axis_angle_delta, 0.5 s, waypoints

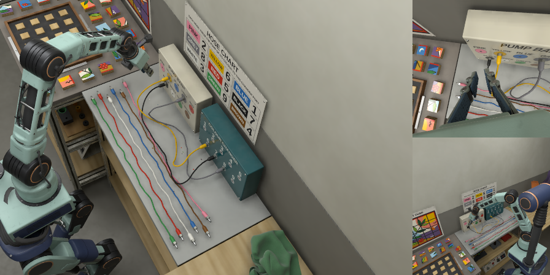R 585 213 169, 40 13 -91, 32 -95 0, 21. Base. Camera -12 -875 1543, 37 42 -83, 81 -58 6

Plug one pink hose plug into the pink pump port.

position: -5.4 6.4 -1.3; rotation: 0.00 0.01 1.00 30.9; gripper: 2.4
